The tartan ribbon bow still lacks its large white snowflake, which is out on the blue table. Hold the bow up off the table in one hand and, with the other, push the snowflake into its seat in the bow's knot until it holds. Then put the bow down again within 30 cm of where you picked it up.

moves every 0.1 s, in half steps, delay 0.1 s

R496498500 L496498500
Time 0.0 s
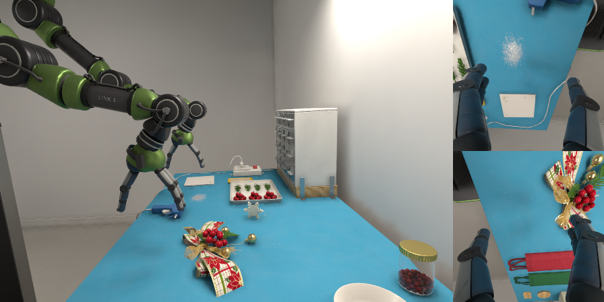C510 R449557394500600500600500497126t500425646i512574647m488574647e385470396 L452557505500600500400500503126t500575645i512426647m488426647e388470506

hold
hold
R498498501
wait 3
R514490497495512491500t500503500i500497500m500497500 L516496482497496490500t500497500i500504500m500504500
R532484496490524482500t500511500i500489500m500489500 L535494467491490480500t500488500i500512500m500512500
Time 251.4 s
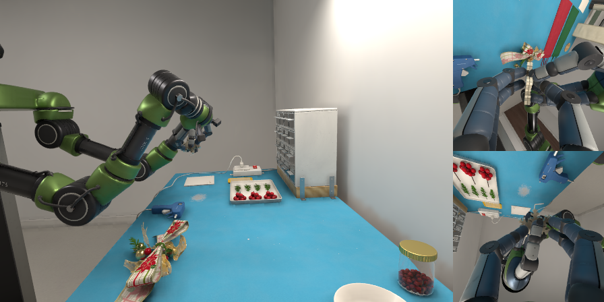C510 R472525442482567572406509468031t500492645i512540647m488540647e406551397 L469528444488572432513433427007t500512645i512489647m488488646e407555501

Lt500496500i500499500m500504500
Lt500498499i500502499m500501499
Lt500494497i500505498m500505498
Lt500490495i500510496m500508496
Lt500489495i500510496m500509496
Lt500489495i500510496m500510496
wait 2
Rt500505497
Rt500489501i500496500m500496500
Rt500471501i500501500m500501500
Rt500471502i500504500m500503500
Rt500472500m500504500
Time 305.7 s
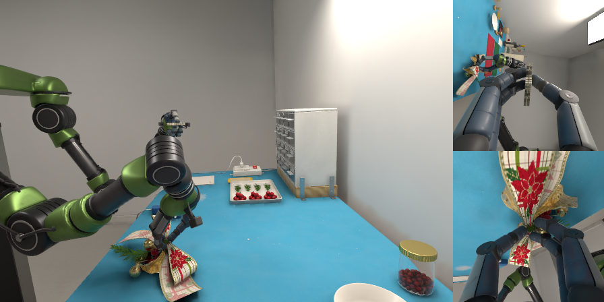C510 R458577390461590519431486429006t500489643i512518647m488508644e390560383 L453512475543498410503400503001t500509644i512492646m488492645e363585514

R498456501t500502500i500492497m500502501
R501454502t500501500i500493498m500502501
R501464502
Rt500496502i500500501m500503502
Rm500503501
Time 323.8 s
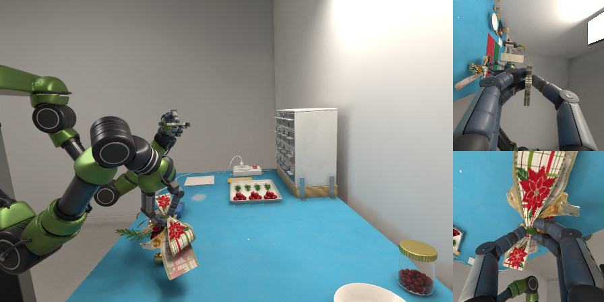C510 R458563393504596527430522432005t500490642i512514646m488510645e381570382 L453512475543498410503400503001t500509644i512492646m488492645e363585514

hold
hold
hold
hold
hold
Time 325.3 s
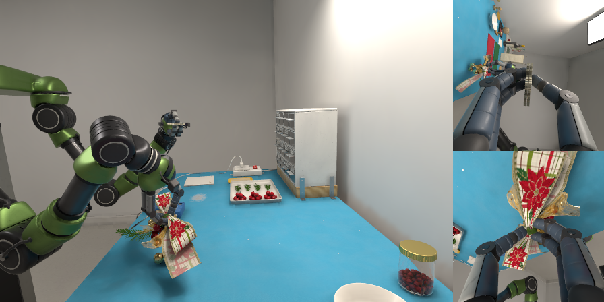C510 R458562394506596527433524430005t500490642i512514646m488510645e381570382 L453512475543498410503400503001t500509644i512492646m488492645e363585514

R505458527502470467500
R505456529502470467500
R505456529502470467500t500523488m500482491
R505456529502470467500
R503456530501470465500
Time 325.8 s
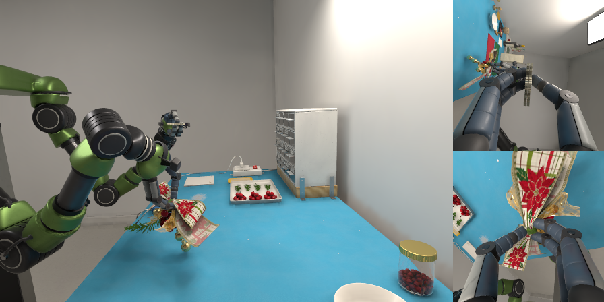C510 R460555400521593531455537419005t500490642i512514646m488509645e381570383 L453512475543498410503400503001t500509644i512492646m488492645e363585514

R501456531503472464500
R502454533503472464500t500522488i500478490
R500454534505474463500
R500454534505474463500t500521489i500479490m500483492
R498456533505474463500
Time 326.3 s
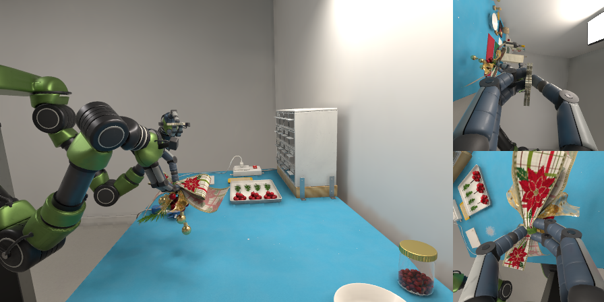C510 R462546406537585537482546413005t500490643i512514647m488509645e381570383 L453512475543498410503400503001t500509644i512492646m488492645e363585514

R495456532507474462500m500484492
R493456533507476462500t500520489
R491458534507476462500
R491458534509478461500
R489458534509478461500t500521489 L498498496
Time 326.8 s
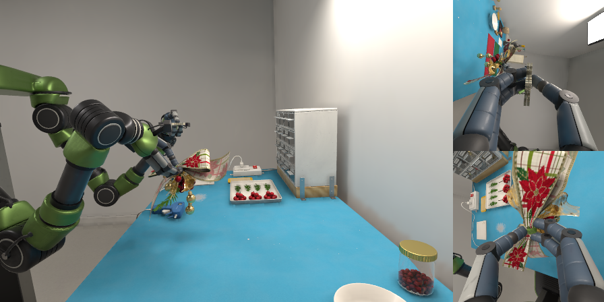C510 R461537413550572548510550414005t500490643i512515647m488509645e381570384 L453512475543498410503400503001t500509644i512492646m488492645e363585514

R486458533509480461500 L498500492
R483460532510480460500 L499500482
R483460532510480460500 L501502472
R480460531510480460500 L501504461
R478462530512482459500 L504506452
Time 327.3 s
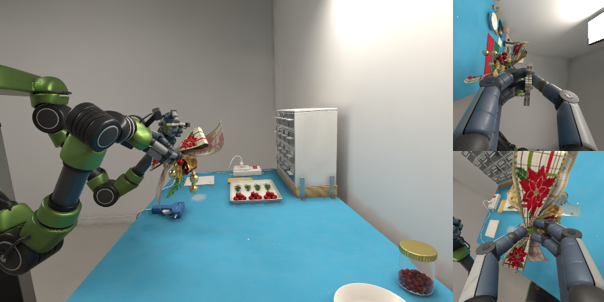C510 R459528420560554560536549420004t500490643i512515647m488508644e378573385 L454512473543498410503400504001t500509644i512492646m488492645e363585514

R474462528513482461500 L505506447
R473462526515482460500 L505506443
R470462525515484460500 L505506443
R469464523515484460500 L505506443
R469466522513486461500 L504504448
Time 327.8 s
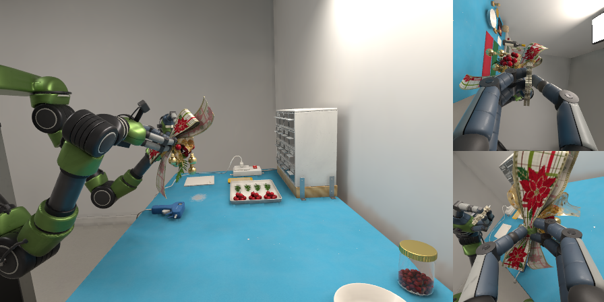C510 R455520426563531571558542430004t500490642i512515647m488508644e375575386 L455514462543498410503400504001t500509644i512492646m488492645e362585510

R468468517513488466500 L504504452
R474474514512490471500 L503502464
R480480509509494479500 L501502472
R488488507 L499500485
R493494504503498494500 L498500492
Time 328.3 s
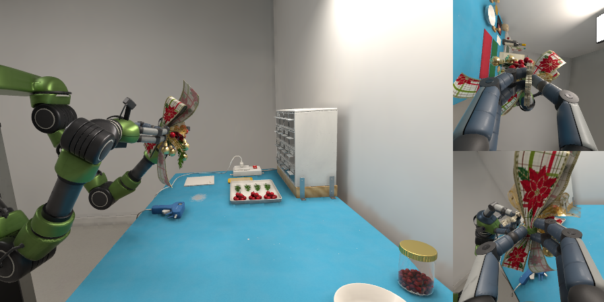C510 R450514429562511577571533438004t500490642i512515647m488508644e371578387 L456515453543498410503400503001t500509644i512492646m488492645e363585506

hold
hold
L498498501500502500500
hold
hold
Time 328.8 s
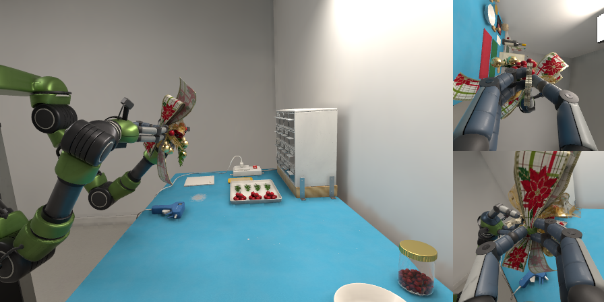C510 R449513430562508578573532439004t500490642i512515647m488508644e371578387 L456515452543498410503400503001t500509644i512492646m488492645e363585506

hold
hold
hold
hold
hold
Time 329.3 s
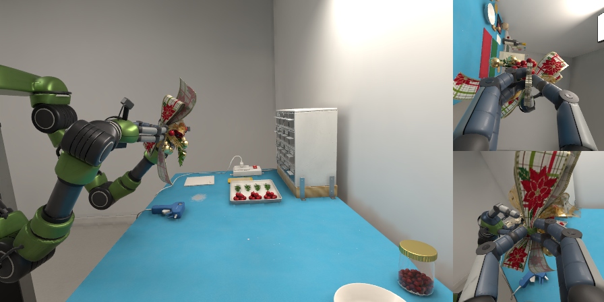C510 R449513430562508578573532439004t500490642i512515647m488508644e371578387 L456515452542498409503400503001t500509644i512492646m488492645e363585506

hold
hold
hold
hold
hold
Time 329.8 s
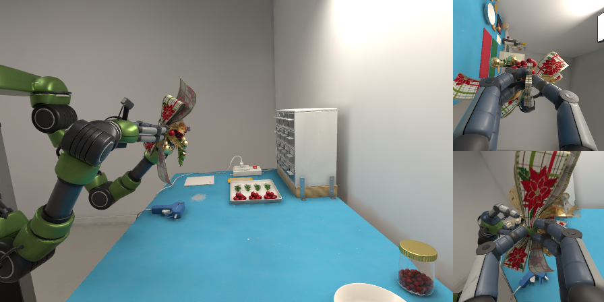C510 R449513430562508578573532439004t500490642i512515647m488508644e371578387 L456515452542498409503400503001t500509644i512492646m488492645e363585506

hold
hold
hold
hold
hold
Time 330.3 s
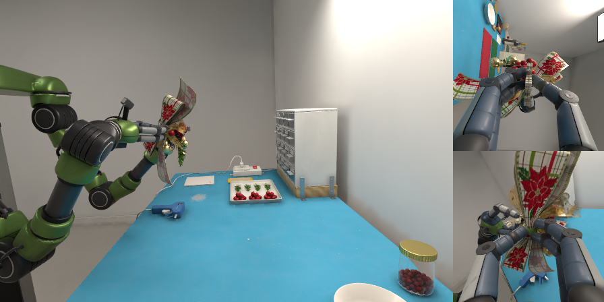C510 R449513430562508578573532439004t500490642i512515647m488508644e371578387 L456515452542498409503400503001t500509644i512492646m488492645e363585506

Lm500523487
hold
hold
hold
hold
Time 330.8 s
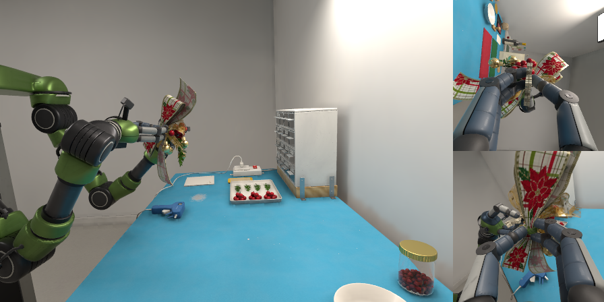C510 R449513430562508578573532439004t500490642i512515647m488508644e371578387 L456515452542498409503400503001t500509644i512492646m488492645e363585506

hold
hold
hold
hold
hold
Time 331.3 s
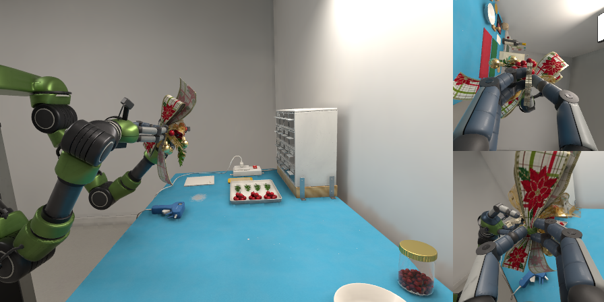C510 R449513430562508578573532439004t500490642i512515647m488508644e371578387 L456515452542498409503400503001t500509644i512492646m488492645e363585506

hold
hold
hold
hold
hold
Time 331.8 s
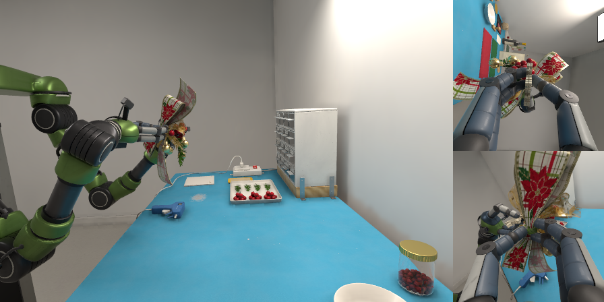C510 R449513430562508578573532439004t500490642i512515647m488508644e371578387 L456515452542498409503400503001t500509644i512492646m488492645e363585506

hold
hold
hold
hold
hold
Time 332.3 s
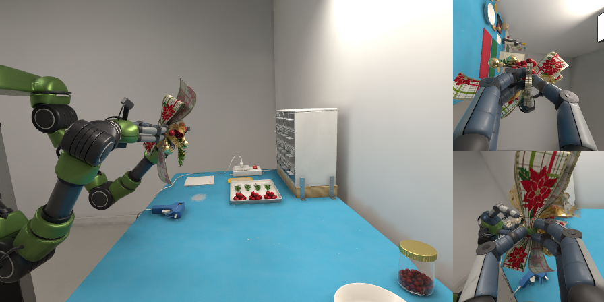C510 R449513430562508578573532439004t500490642i512515647m488508644e371578387 L456515452542498409503400503001t500509644i512492646m488492645e363585506

hold
hold
hold
hold
hold
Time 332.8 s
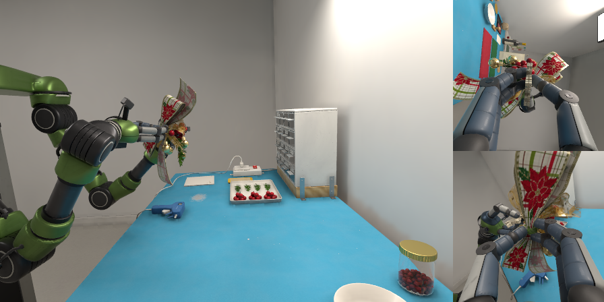C510 R449513430562508578573532439004t500490642i512515647m488508644e371578387 L456515452542498409503400503001t500509644i512492646m488492645e363585506

hold
hold
hold
hold
hold
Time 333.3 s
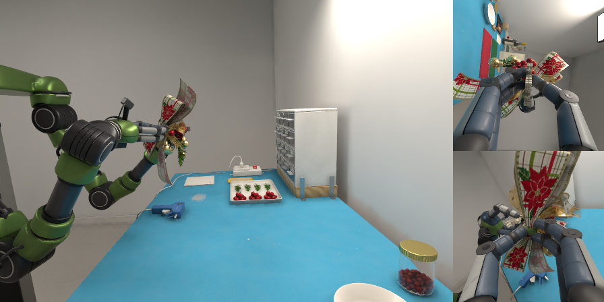C510 R449513430562508578573532439004t500490642i512515647m488508644e371578387 L456515452542498409503400503001t500509644i512492646m488492645e363585506

hold
hold
Rt500520490i500479491
hold
hold
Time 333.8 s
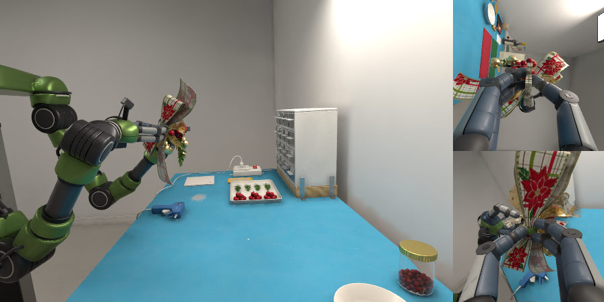C510 R449513430562508578573532439004t500490642i512515647m488508644e371578387 L456515452542498409503400503001t500509644i512492646m488492645e363585506

hold
Rt500519490m500486494
hold
hold
hold
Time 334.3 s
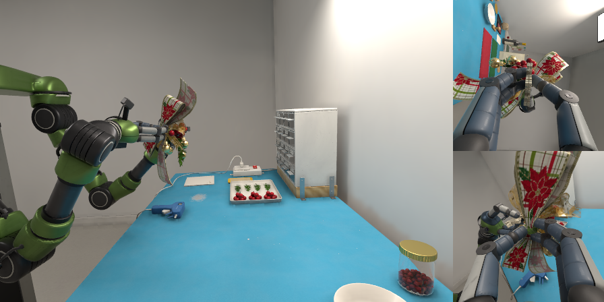C510 R449513430562508578573532439004t500490643i512515647m488508644e371578387 L456515452542498409503400503001t500509644i512492646m488492645e363585506

Rt500518491i500480491m500487494
Rm500488494
Rt500517491
Ri500481492
hold
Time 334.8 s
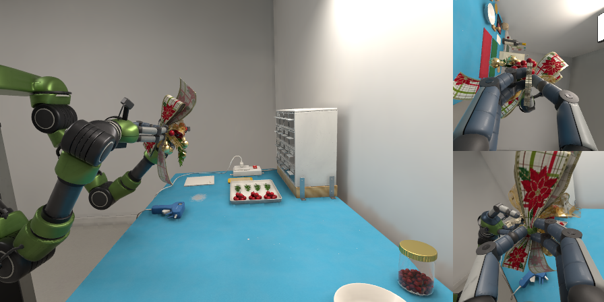C510 R449513430562508578573532439004t500490643i512515647m488508645e371578387 L456515452542498409503400503001t500509644i512492646m488492645e363585506

hold
hold
hold
hold
hold
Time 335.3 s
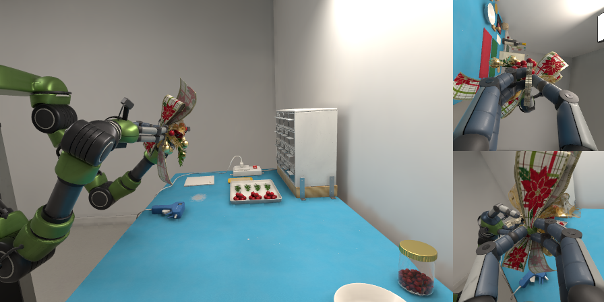C510 R449513430562508578573532439004t500490643i512515647m488508644e371578387 L456515452542498409503400503001t500509644i512492646m488492645e363585506

hold
hold
hold
hold
hold
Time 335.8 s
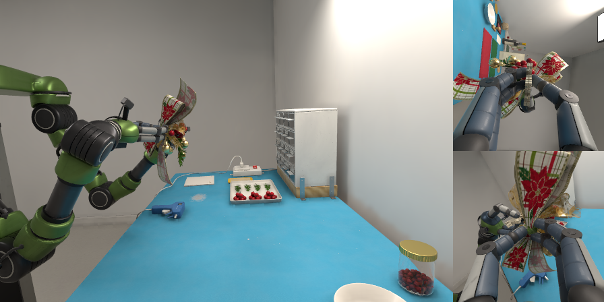C510 R449513430562508578573532439004t500490643i512515647m488508644e371578387 L456515452542498409503400503001t500509644i512492646m488492645e363585506

hold
hold
hold
hold
hold
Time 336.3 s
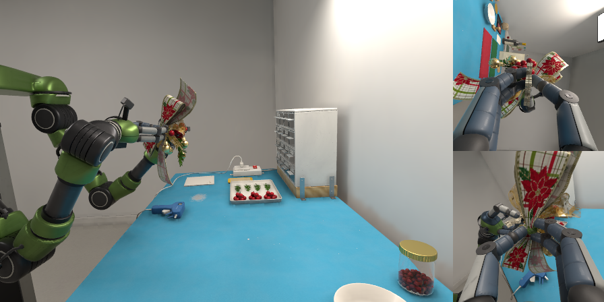C510 R449513430562508578573532439004t500490643i512515647m488508644e371578387 L456515452542498409503400503001t500509644i512492646m488492645e363585506

hold
hold
hold
hold
hold
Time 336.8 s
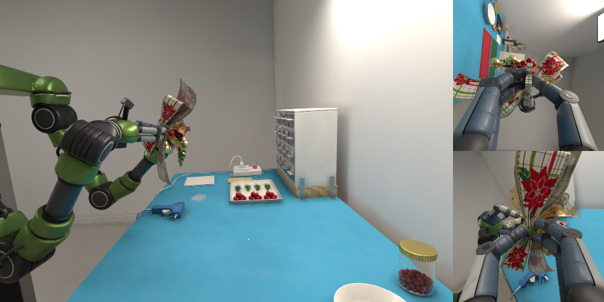C510 R449513430562508578573532439004t500490643i512515647m488508644e371578387 L456515452542498409503400503001t500509644i512492646m488492645e363585506

hold
hold
hold
hold
hold
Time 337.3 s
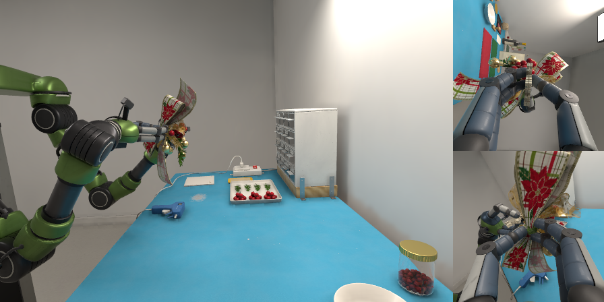C510 R449513430562508578573532439004t500490643i512515647m488508644e371578387 L456515452542498409503400503001t500509644i512492646m488492645e363585506

hold
hold
hold
hold
hold
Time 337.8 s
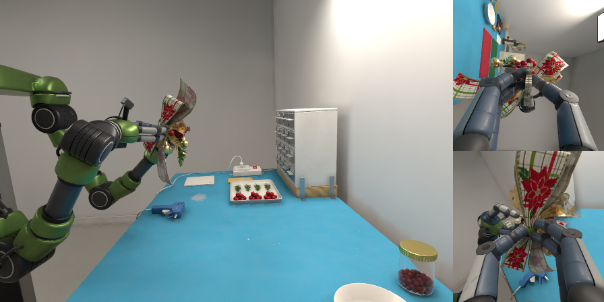C510 R449513430562508578573532439004t500490643i512515647m488508644e371578387 L456515452542498409503400503001t500509644i512492646m488492645e363585506

hold
hold
hold
hold
hold
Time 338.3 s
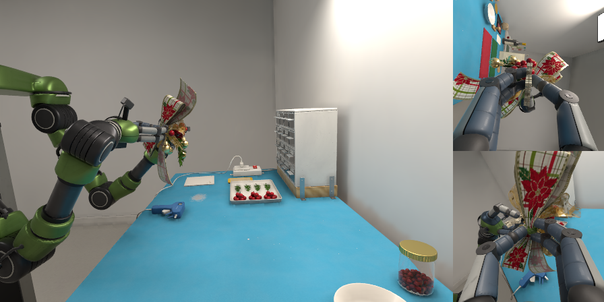C510 R449513430562508578573532439004t500490643i512515647m488508644e371578387 L456515452542498409503400503001t500509644i512492646m488492645e363585506

hold
hold
hold
hold
L487500498496490497500
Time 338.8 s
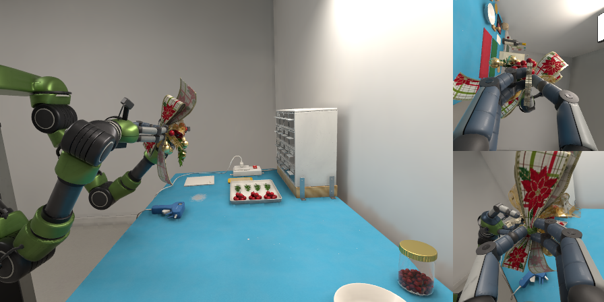C510 R449513430562508578573532439004t500490643i512515647m488508644e371578387 L456515452542498409503400503001t500509644i512492646m488492645e363585506

L478502494494482497500
L469504489493476495500
L469502489494476497500
L473502488494480497500t500472482i500523488m500522489
L477500487495486498500
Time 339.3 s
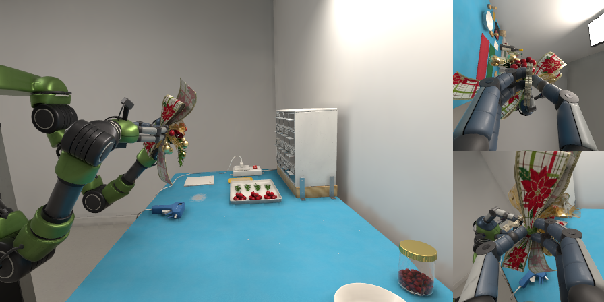C510 R449513430562508578573532439004t500490643i512515647m488508644e371578387 L453515451551494414501400507001t500509644i512492646m488492645e356588505

L482498484
L484496484
L486496483
L489498483
L492498489
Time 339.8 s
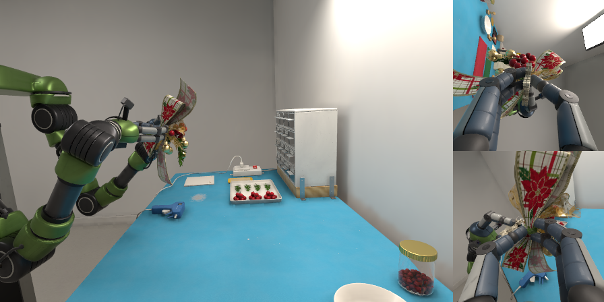C510 R449513430562508578573532439004t500490643i512515647m488508644e371578387 L450515448557492418500400509000t500508643i512491646m488491646e351590503

hold
hold
hold
hold
hold
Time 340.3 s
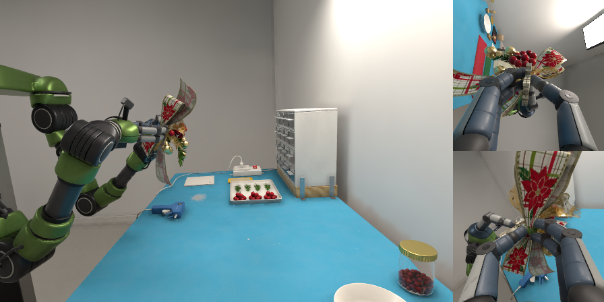C510 R449513430562508578573532439004t500490643i512515647m488508644e371578387 L449515446557492418500400509000t500508643i512491646m488491646e350590503

hold
hold
hold
hold
hold
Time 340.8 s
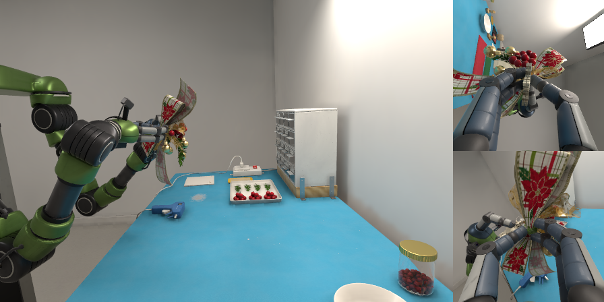C510 R449513430562508578573532439004t500490643i512515647m488508644e371578387 L449515446557492418500400509000t500508643i512491646m488491646e350590503

hold
hold
hold
hold
hold
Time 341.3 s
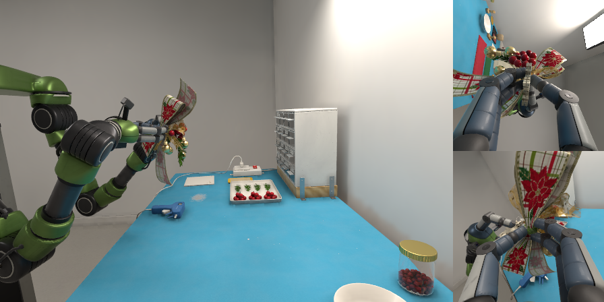C510 R449513430562508578573532439004t500490643i512515647m488508644e371578387 L449515446556492418500400509000t500508643i512491646m488491646e350590503

hold
hold
hold
hold
hold
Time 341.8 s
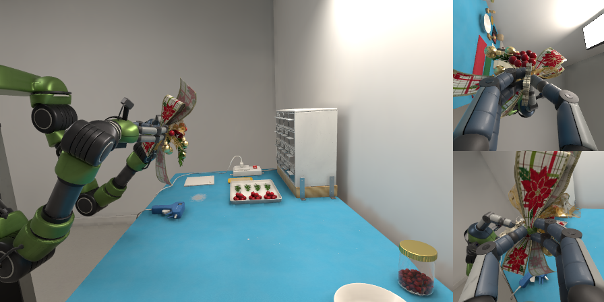C510 R449513430562508578573532439004t500490643i512515647m488508644e371578387 L449515446557492418500400509000t500508643i512491646m488491646e350590503

hold
hold
hold
hold
hold
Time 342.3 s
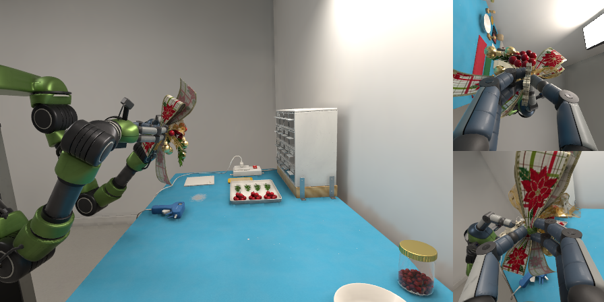C510 R449513430562508578573532439004t500490643i512515647m488508644e371578387 L449515446557492418500400509000t500508643i512491646m488491646e350590503

hold
hold
hold
hold
hold
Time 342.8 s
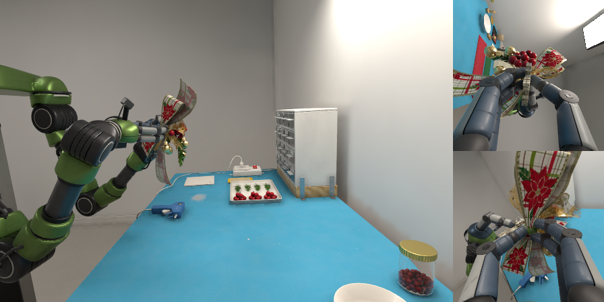C510 R449513430562508578573532439004t500490643i512515647m488508644e371578387 L449515446557492418500400509000t500508643i512491646m488491646e350590503

hold
hold
hold
hold
hold
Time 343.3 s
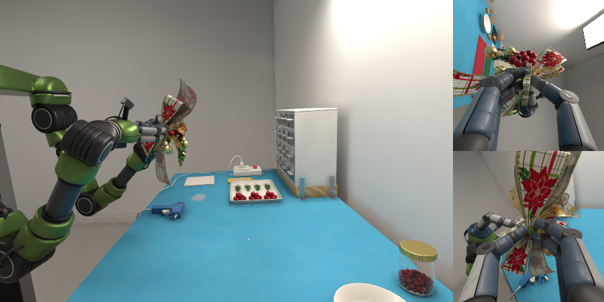C510 R449513430562508578573532439004t500490643i512515647m488508644e371578387 L449515446556492418500400509000t500508643i512491646m488491646e350590503

hold
hold
hold
hold
hold
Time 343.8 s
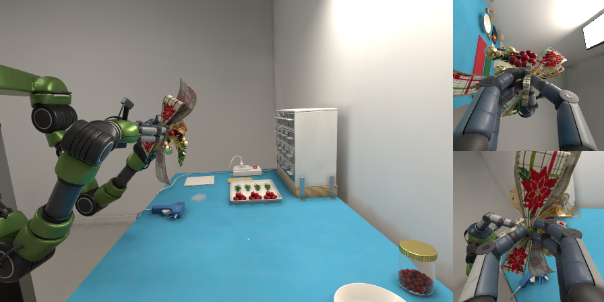C510 R449513430562508578573532439004t500490643i512515647m488508644e371578387 L449515446556492418500400509000t500508643i512491646m488491646e350590503

hold
hold
hold
hold
hold
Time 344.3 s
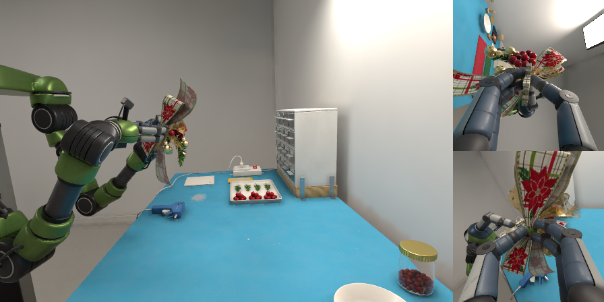C510 R449513430562508578573532439004t500490643i512515647m488508644e371578387 L449515446557492418500400509000t500508643i512491646m488491646e350590503

hold
hold
hold
hold
hold
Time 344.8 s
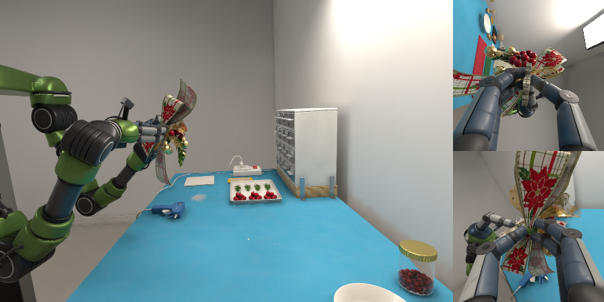C510 R449513430562508578573532439004t500490643i512515647m488507644e371578387 L449515446557492418500400509000t500508643i512491646m488491646e350590503

hold
hold
hold
hold
hold
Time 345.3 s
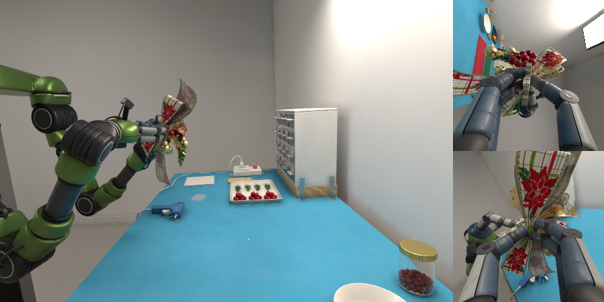C510 R449513430562508578573532439004t500490643i512515647m488507644e371578387 L449515446556492418500400509000t500508643i512491646m488491646e350590503

hold
hold
hold
hold
hold
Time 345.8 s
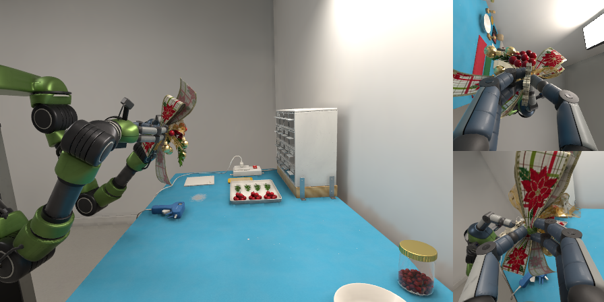C510 R449513430562508578573532439004t500490643i512515647m488507644e371578387 L449515446556492418500400509000t500508643i512491646m488491646e350590503

hold
hold
hold
hold
hold
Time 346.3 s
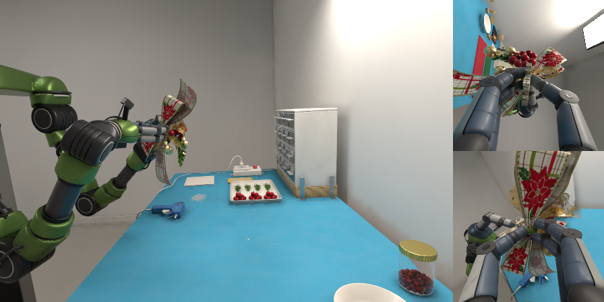C510 R449513430562508578573532439004t500490643i512515647m488507644e371578387 L449515446556492418500400509000t500508643i512491646m488491646e350590503

hold
hold
hold
hold
hold
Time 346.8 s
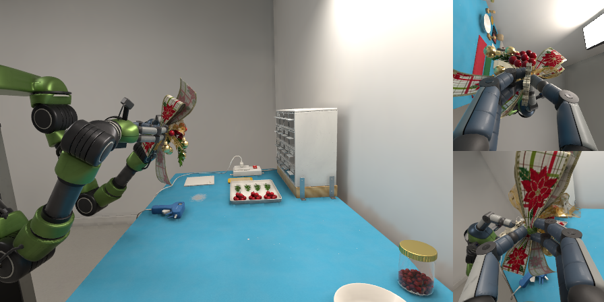C510 R449513430562508578573532439004t500490643i512515647m488507644e371578387 L449515446556492418500400509000t500508643i512491646m488491646e350590503

hold
hold
hold
hold
hold
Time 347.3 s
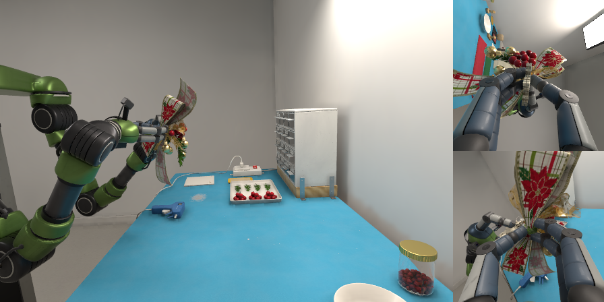C510 R449513430562508578573532439004t500490643i512515647m488507644e371578387 L449515446556492418500400509000t500508643i512491646m488491646e350590503

hold
hold
hold
hold
hold
